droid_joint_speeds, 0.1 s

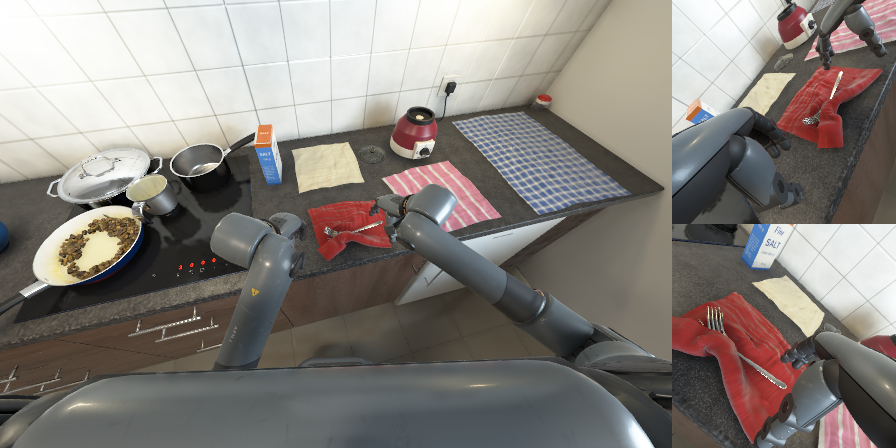R joints 8 46 -34 126 23 -68 33, 499 -154 972, 0 0 -100, 94 35 0, 93, tips 17 -7 124, 28 100 125, 6 104 125, -18 102 121. L joints -12 4 -35 138 -12 -89 10, 408 93 1020, 1 0 -100, -96 28 -1, 45, tips 17 -16 123, 26 -77 125, 6 -78 124, -15 -78 121. Torso joints 776. Base. Head -2 55. Camera 122 -2 1520, 57 -2 -82, -3 -100 0

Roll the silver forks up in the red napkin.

[-0.11, 0.06, 0.02, 0.08, -0.01, 0.07, -0.04, 0.10, 0.000, 0.000, 0.000, 0.000, -0.006, -0.009, 0.000, -0.016, 0.000, 0.000, 0.000, 0.000, 0.21, 0.19, -0.18, -0.16, -0.04, -0.01, 0.60, 0.50, 0.000, 0.000, 0.000, 0.000, 0.000, 0.000, 0.000, 0.000, 0.000, 0.000, 0.000, 0.000, -0.014, 0.000, 0.000, 0.00, 0.00, 0.00]
